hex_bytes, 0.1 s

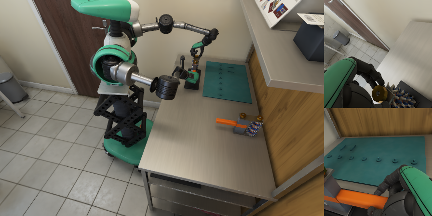R 226 726 1032, 15 69 71, 98 1 -22, 9, tips 15 30 124, 16 64 126, 7 45 63, -10 43 56, -22 42 51. L 267 655 1212, -1 100 -2, 79 0 -61, 29, tips 15 -25 124, 24 -68 125, 6 -70 125, -10 -40 66, -21 -39 60. Base. Camera 815, -1 71 70, 100 1 0

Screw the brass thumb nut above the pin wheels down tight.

800800800800800800FFF8107F680180080080080080080080080080080080080080680080080480E970C048007F0800802817802800800800800800800800800800800800800
